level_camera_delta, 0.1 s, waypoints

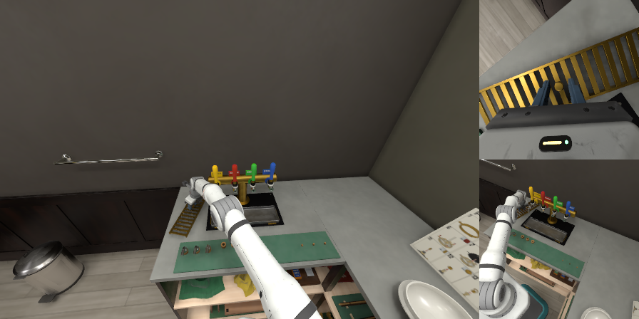R -296 776 698, -31 94 16, 46 0 89, 36. Base. Camera 806, 0 53 85, 100 0 0

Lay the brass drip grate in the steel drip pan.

R500500500500499500464 B500500500
